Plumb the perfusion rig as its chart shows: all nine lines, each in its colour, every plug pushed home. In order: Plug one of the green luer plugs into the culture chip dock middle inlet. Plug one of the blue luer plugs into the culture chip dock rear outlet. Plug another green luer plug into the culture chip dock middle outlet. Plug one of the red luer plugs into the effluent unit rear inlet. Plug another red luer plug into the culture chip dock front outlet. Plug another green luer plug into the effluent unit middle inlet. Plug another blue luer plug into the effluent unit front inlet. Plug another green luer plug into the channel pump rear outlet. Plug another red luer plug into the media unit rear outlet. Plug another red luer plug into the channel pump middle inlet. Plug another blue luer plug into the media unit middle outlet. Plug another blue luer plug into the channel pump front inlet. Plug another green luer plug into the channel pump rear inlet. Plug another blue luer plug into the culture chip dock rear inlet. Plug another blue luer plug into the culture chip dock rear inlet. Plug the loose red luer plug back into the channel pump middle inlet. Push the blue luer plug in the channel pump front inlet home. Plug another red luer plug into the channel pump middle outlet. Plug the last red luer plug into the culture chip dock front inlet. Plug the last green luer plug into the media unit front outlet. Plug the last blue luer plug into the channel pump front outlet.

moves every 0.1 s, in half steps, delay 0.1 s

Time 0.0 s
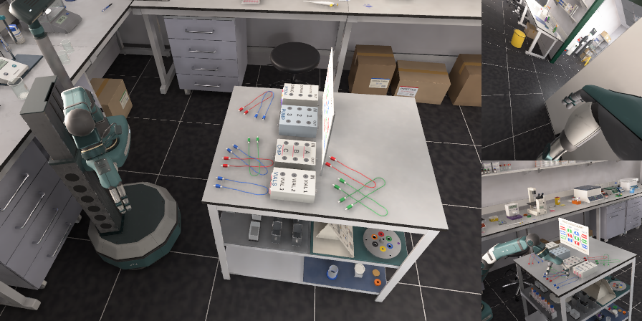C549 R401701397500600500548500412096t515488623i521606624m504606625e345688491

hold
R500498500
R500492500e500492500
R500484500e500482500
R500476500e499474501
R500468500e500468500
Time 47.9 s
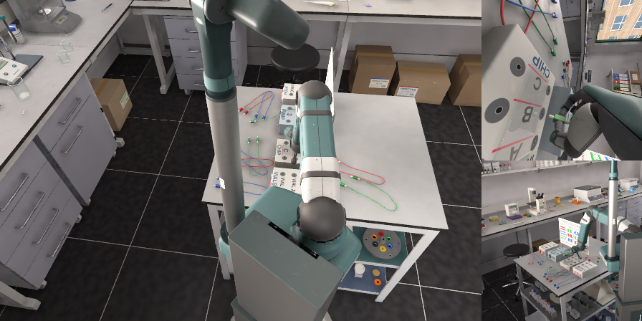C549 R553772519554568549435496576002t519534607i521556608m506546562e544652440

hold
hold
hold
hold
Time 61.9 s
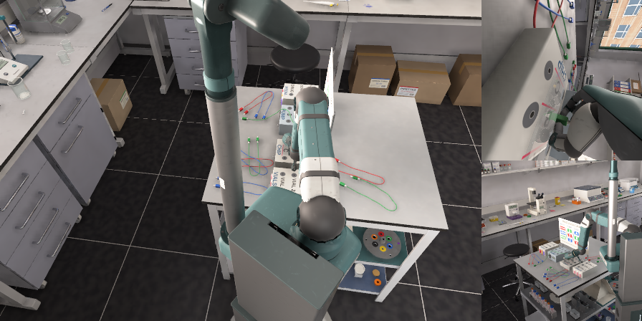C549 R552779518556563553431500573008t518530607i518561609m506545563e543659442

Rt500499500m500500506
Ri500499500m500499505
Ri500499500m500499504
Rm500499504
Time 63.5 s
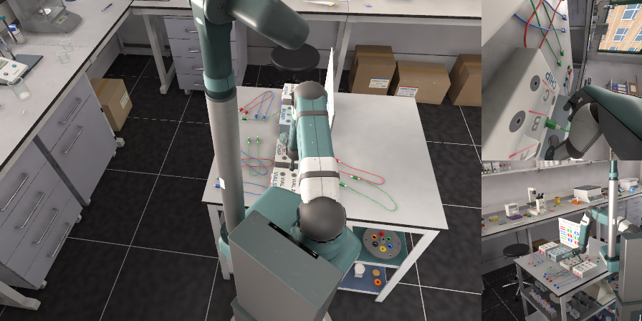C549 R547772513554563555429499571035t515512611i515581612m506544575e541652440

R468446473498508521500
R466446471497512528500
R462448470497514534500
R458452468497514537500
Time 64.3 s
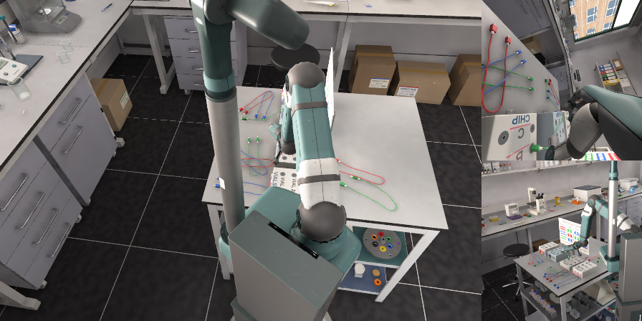C549 R531753500532583545446477581035t515513611i515581612m506544574e534629429

R440478464494512537500i501491498
R440484464492512535500t500505499i500497499
R437492464491512537500t499500499i500496498m500500499
R435498465491512537500i500497500m500499500
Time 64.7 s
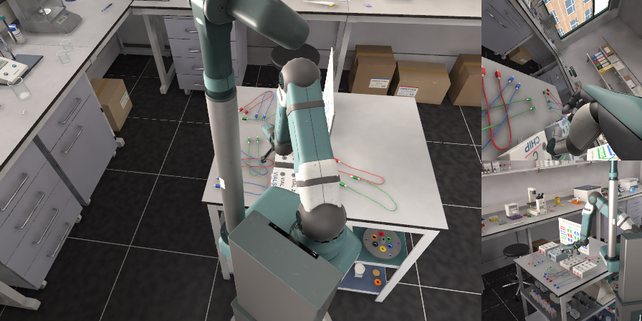C549 R517748491511592538463468587016t517525607i517569608m506544574e528623424

R434506467491512537500t500501500
R434512467490512535500t501503501
R434518469488512537500t501501500i501497499
R435524471487512535500t501507498i502492497m500500498
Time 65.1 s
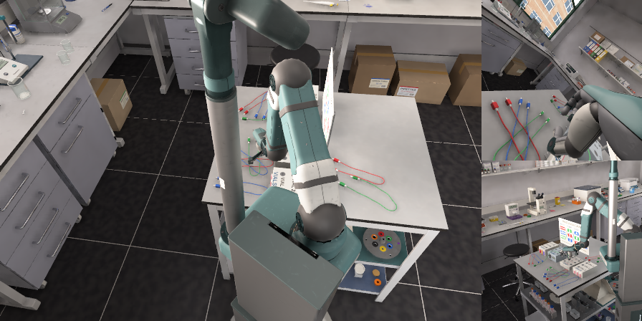C549 R504749485492594532477467592014t517526606i517566608m506543574e524623423

R438530474487512535500t500501500i500501500m500501500
R438536477487512535500i499503501
R441544479485512534500t500498501
R444548482485514534500
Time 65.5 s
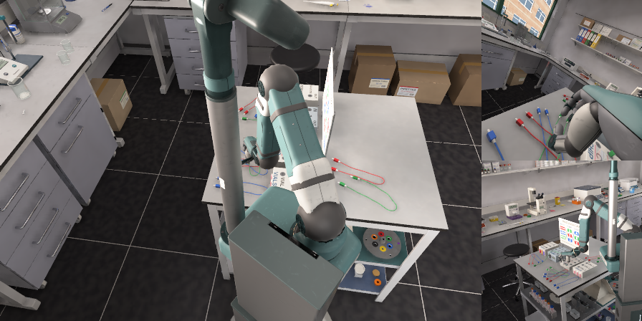C549 R489756479468591524496473596012t517528606i518565607m506544574e515631426

R448552487485514534500
R451556489484516532500
R456558492484516532500
R462560495484516530500
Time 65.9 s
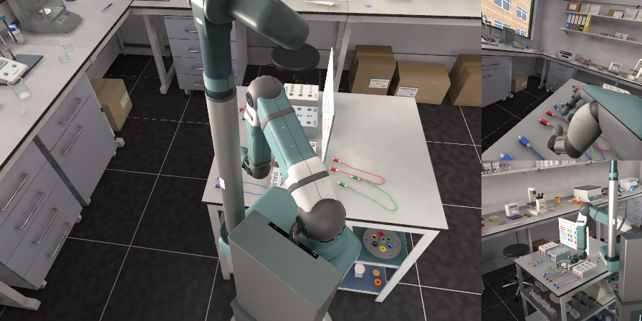C549 R479766476451585519510483598012t517527607i517566608m506544574e509640429

R467558498486516525500
R472554500488512522500
R479542501493508515500
R487530501496506510500
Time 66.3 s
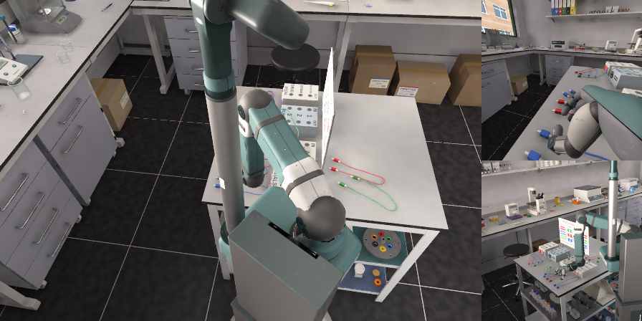C549 R471778475438576517522497597012t517527607i517566608m506544574e503653432

R493514501
hold
hold
R501500501
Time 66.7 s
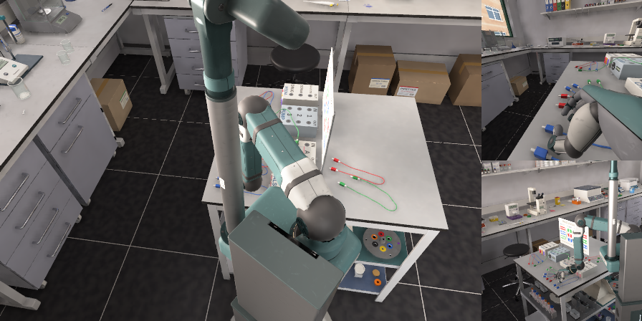C549 R469782475435574517525500597012t517527607i517566608m506544574e502657432

hold
R500502500
R500512500
R499524501499500499500
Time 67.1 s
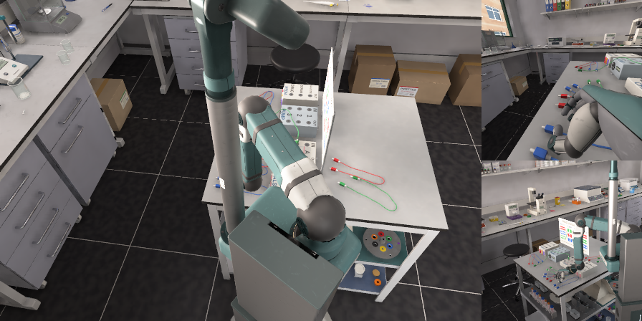C549 R469782476435574517525500597012t517527607i517566608m506544574e502657432

R497532503
R493532504501498499500
R486526503501496499500
R480512505500496500500
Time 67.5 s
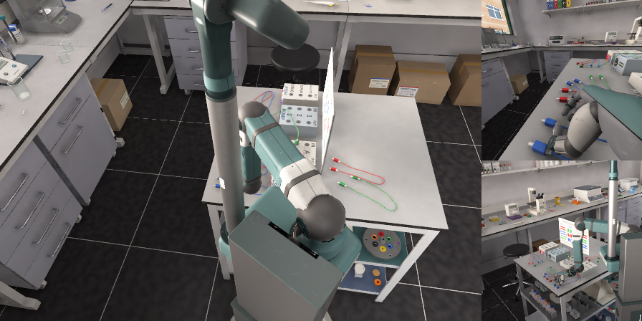C549 R468788476435574516524500597012t517527607i517566608m506544574e501663433

R480504505
R484502504500498500500
R490500501
hold
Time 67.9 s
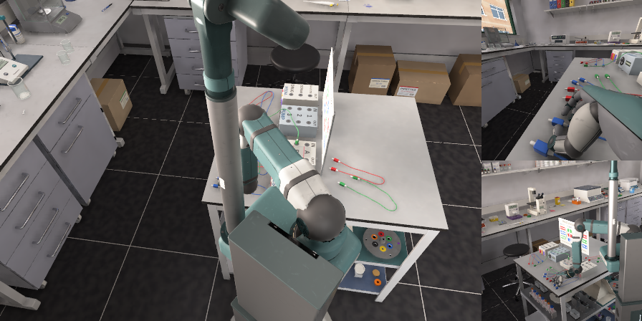C549 R464790477435574514522500598012t518527607i517566608m506544574e499665433

hold
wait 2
R500502500
R500504500
R500504500
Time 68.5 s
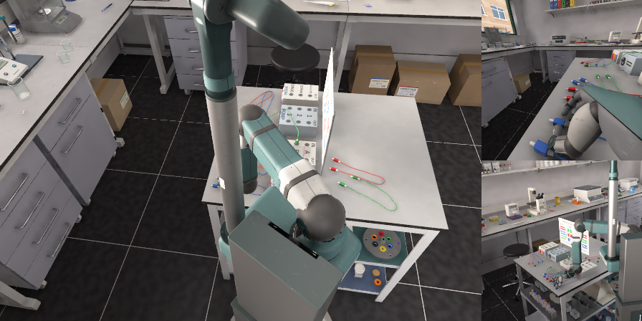C549 R464790477435574514522500598012t517527607i517566608m506544574e499665432

hold
R501502499
Rt500505500i500495500
hold
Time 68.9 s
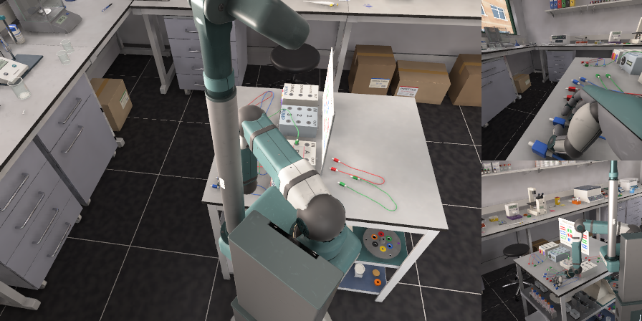C549 R464790477435574514522500598012t517527607i517566608m506544574e499666433

Ri501495500
Rt500502500i501495500
Rt500502500i501495500
Rt500502500i500495500
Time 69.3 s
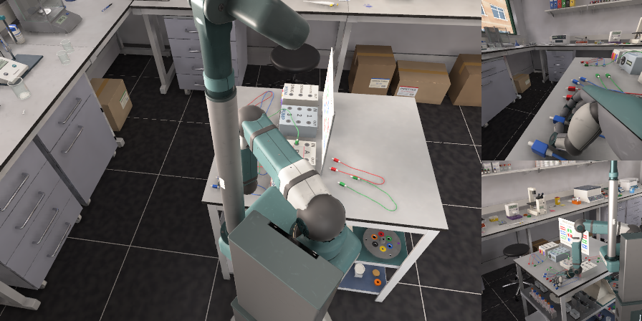C549 R464790477435574514522500598005t518532607i518560608m506544574e499666433

Rt500499500i500499500
Rt501506496i501493496m500500499
Rt502513493i503488492m500500497
Rt502517491i503484490
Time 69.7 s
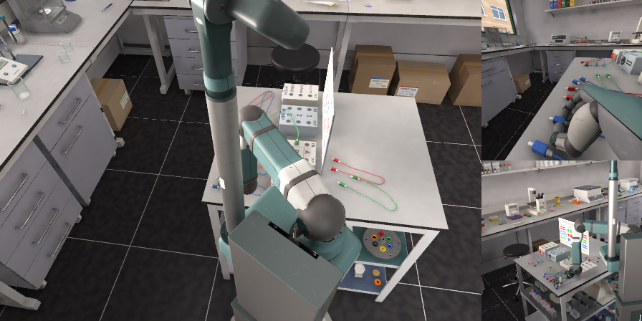C549 R464790477435574514522500598002t518533606i519557608m506544574e499666433

Rt502517491m500500497
Rm500500497
Ri503484489m500500497
Rm500500497
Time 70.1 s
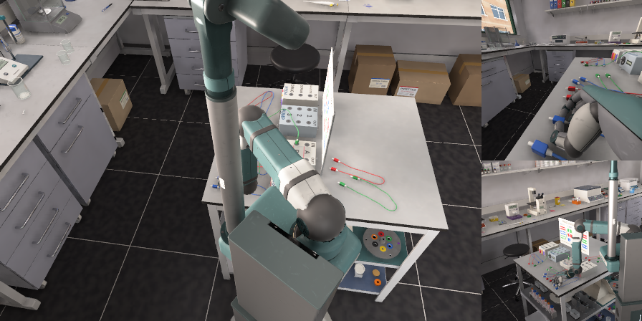C549 R464790477435574514522500598001t518534606i519556608m506544570e499666433

hold
Rm500500497
R500498500
R503488500501498499500m500500497
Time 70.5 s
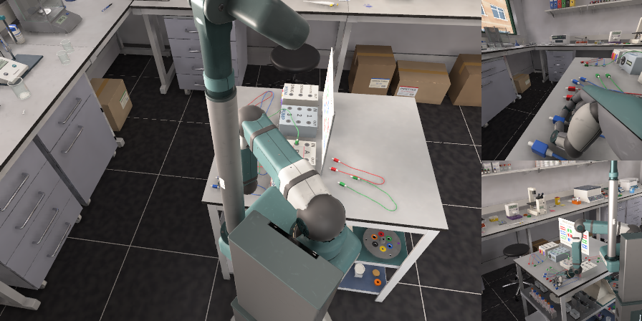C549 R464790477435574514522500598001t518534607i518556608m507544567e499666433

R504476501501498496500
R511456503506494492500
R520442503510490485500m500501499
R531434506513486476500
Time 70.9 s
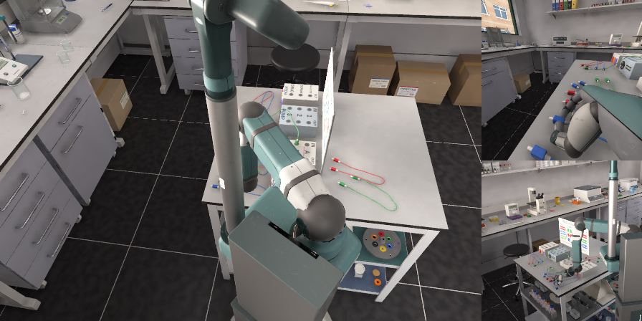C549 R465786477437576515520498598001t518534607i518556608m507544564e500661432

R542436506516484470500
R552444508517484469500
R559450509516486468500
R566458511515486466500
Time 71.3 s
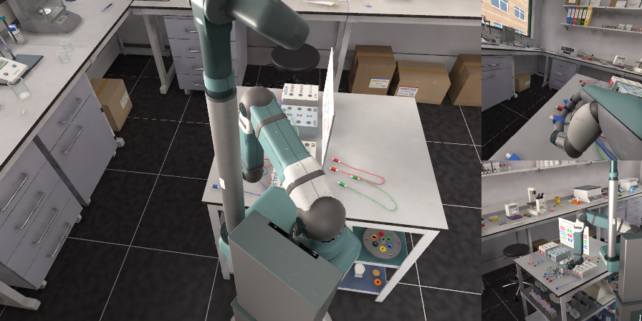C549 R476772479453586518506482598002t518534607i518556608m507545563e508644431

R569462511515488466500
R572468511515488466500
R575474511515488466500
R578478514512490466500
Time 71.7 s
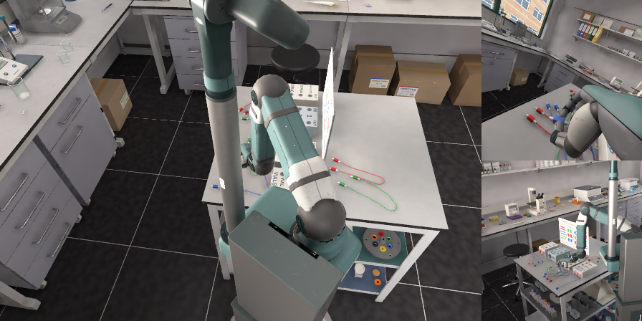C549 R489765481471593524493473596002t518534607i518556608m507545563e514638430

R579482515510490465500
R579486512510490465500
R579488512510490465500
R580492514509490463500
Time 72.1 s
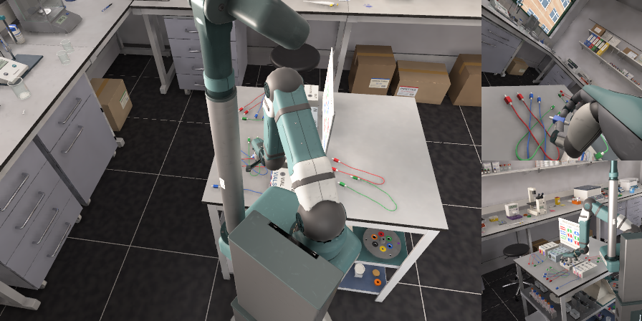C549 R505761484492595531478468592002t518534607i518556608m507545563e523633430

R580494514508490462500
R582496512506490463500
R582500512506490463500
R582504512505490462500
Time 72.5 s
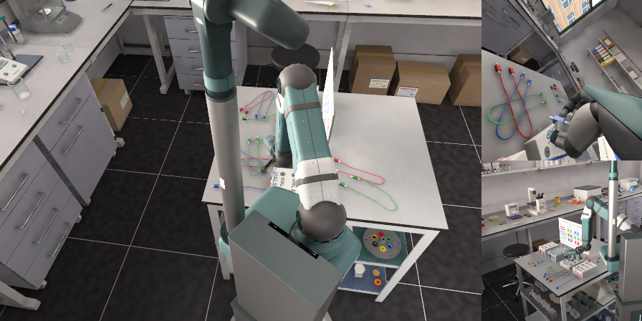C549 R522760487514592536463471588002t518534607i518556608m507545563e531632430

R582506515503490463500
R580510514503490463500
R580516511502490462500
R579522512500490463500
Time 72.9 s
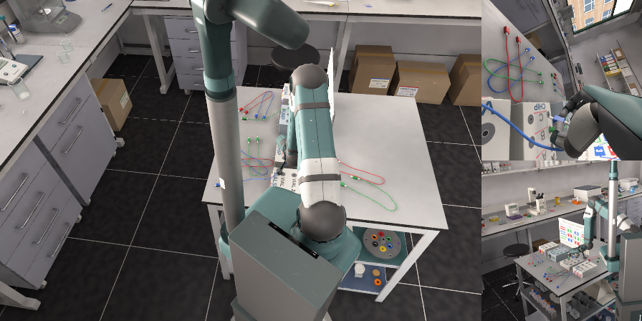C549 R539761490536584541450480584002t518534607i518556608m507545563e539633432

R576528512500490463500
R565534509500492469500
R551538506499492473500
R532532505
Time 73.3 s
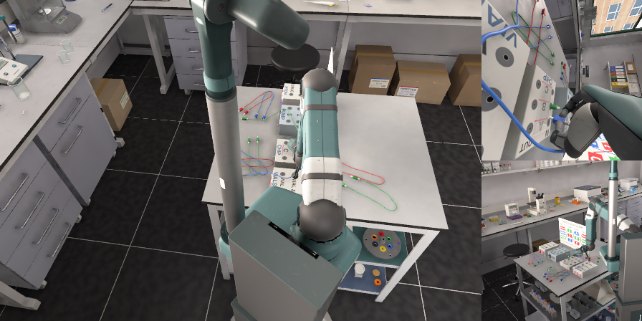C549 R555766493553573544441494580002t518534607i518556608m507545563e546640435

R517522503500498492500
R507510499
hold
hold
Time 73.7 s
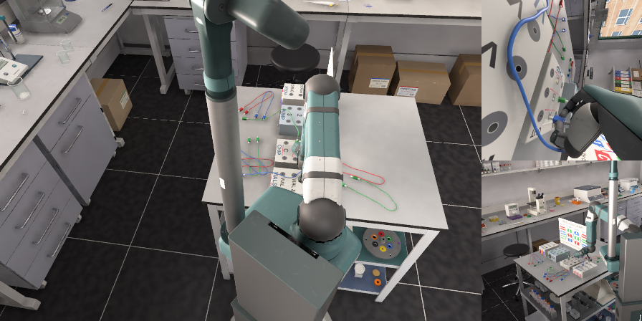C549 R560771494557568546439499579002t518534607i518556608m507545563e548645437

hold
R501508501499500499500
R501514501
R500520503497500500500
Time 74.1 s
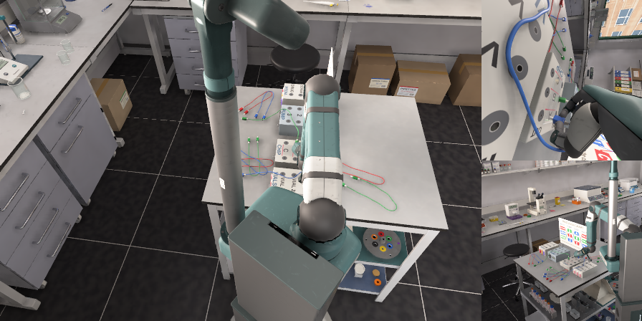C549 R560772494557568545438499579002t518534607i518556608m507545563e548646438

R500518503497500500500
R501514501
R500510500
R500506500
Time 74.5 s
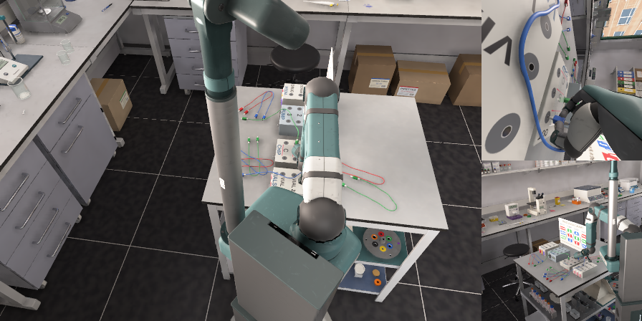C549 R560775494558569544438501579002t518534607i518556608m507545563e549649439

R499506499
R500508497
R499508496
R499510493
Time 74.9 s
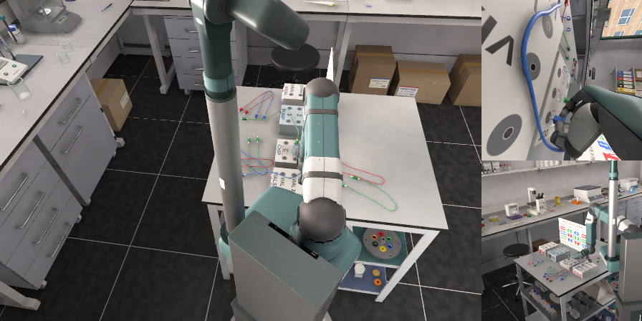C549 R560776494557568545438500579002t518534606i518557608m507545563e549649439

R499510493499498499500
R499510490
R499510490
R500510494501498499500
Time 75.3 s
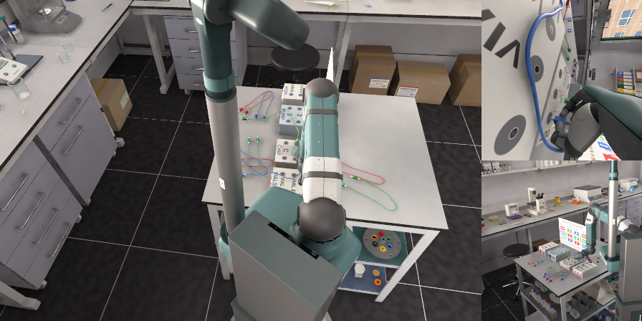C549 R560776494558568545438501578002t517534606i518557608m507545563e548649439

R503510497503498494500
R504512499501498496500
hold
hold
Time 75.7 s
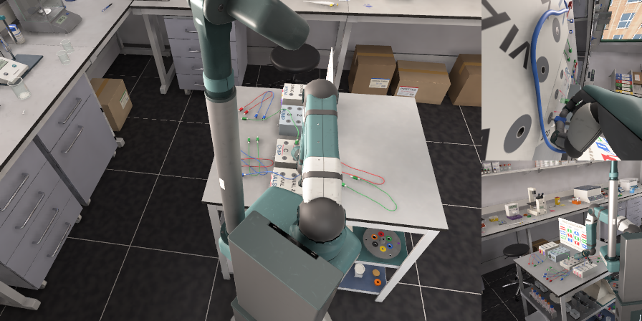C549 R560776493558566547437500578002t518534606i518557608m507545563e548650439

hold
hold
R500506497
R500502497
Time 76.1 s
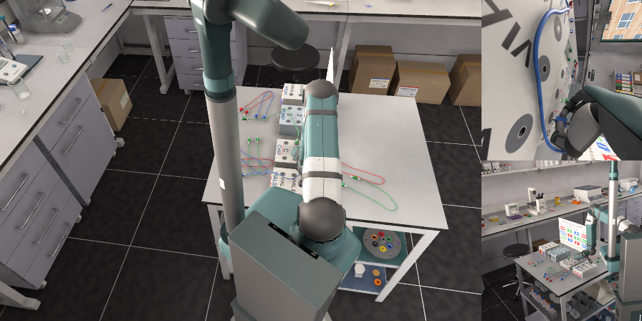C549 R560776493558566547437501578002t517534606i518557608m507545563e548651439

R501494499
R501486499499500501500
R501484501497502503500
R500488503497502503500
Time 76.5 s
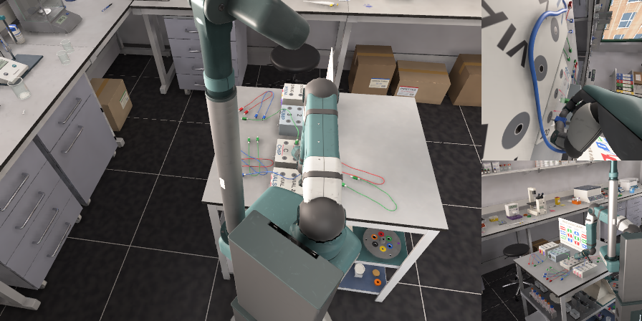C549 R560775493558567546437501578002t518534606i518557608m507545563e548649439

R501494501497502503500
hold
hold
hold
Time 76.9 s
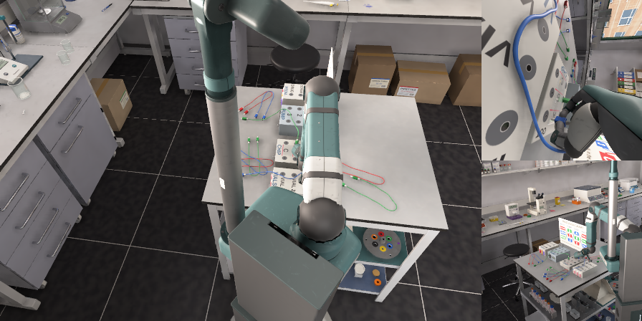C549 R560774493558569544438501578002t518534606i518557608m507545563e548647438

R497506500501504507500
R496514499501508513500
R497516497503508511500
R499512499
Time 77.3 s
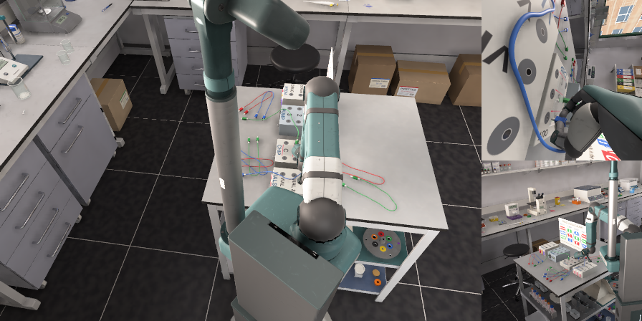C549 R559775493556571543440498580002t518534606i518557608m507545563e548648438

hold
hold
R499504499
R499506496
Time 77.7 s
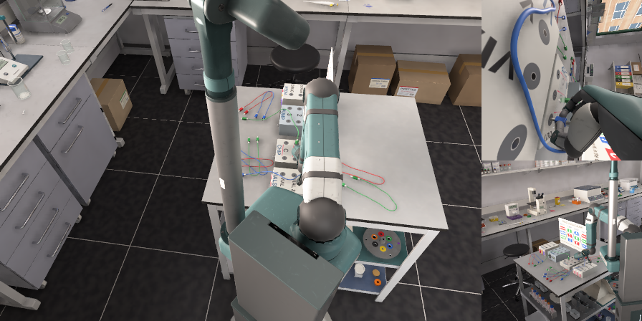C549 R559776493555572543442496581002t518534606i518557608m507545563e548649439

hold
R499508493497500500500
R497508491
R497508491
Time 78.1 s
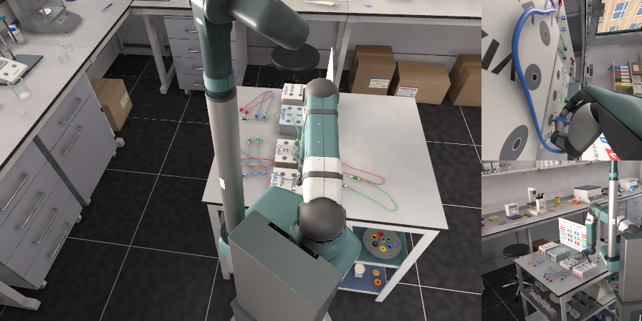C549 R559777493555572543442496581002t518534606i518557608m507545563e548649439

R503508500
R506506506
R504506504
hold
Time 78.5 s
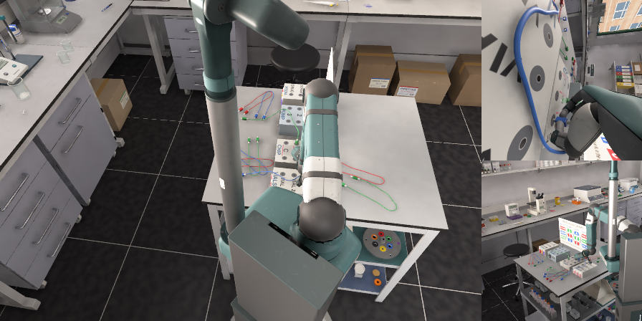C549 R559777492555572542442497581002t518534606i518557608m507545563e548650439

hold
R506504506
R508502509500502500500
hold
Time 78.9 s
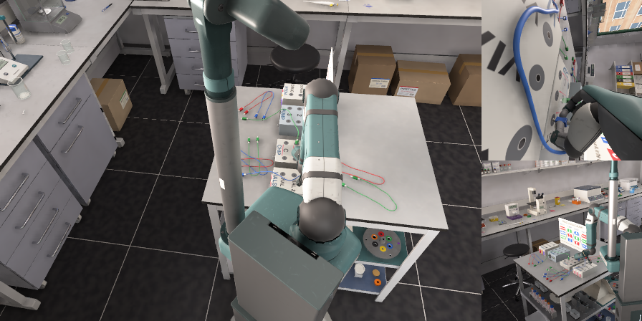C549 R559777493555572542442497581002t518534606i518557608m507545563e549650439

hold
R500508500
R500514497
R501518496
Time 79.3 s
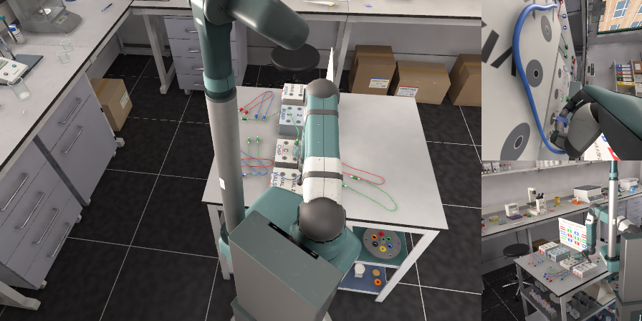C549 R560778493555572542442496582002t518534606i518557608m507545563e549650439

R501518496
R501518496
R501518496
hold
